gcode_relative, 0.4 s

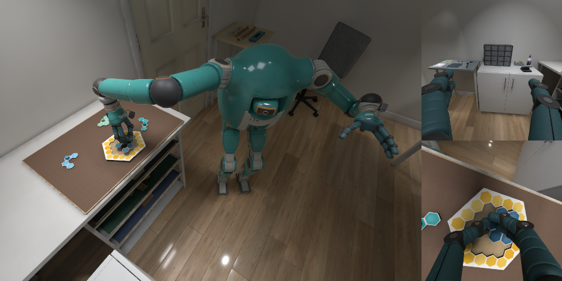R 222 -632 918, 28 19 -94, 92 -32 21, 1, tips 0 -10 145, 12 2 144, -12 14 147. L 470 217 1111, 82 -57 -7, -57 -82 -3, 126, tips 0 75 145, 12 -74 147, -12 -74 147. Base. Camera 828 -376 1596, -64 11 -76, 11 99 5

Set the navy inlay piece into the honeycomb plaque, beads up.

T1 G91 G1 X0.8 Y-0.6 Z-2.5 A0.0 B0.0 C0.0 S0.0
